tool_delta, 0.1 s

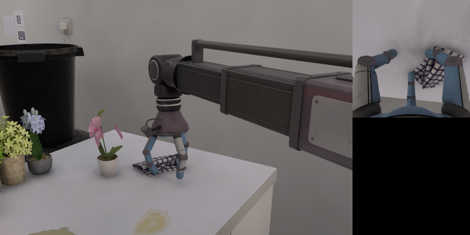R -11 365 800, 4 99 -9, -44 10 89, 68, tips 0 -42 147, 36 21 147, -37 21 146. Camera 1367, 0 28 96, 100 0 0

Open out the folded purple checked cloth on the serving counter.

R499505500t500501500i500500500m500500500
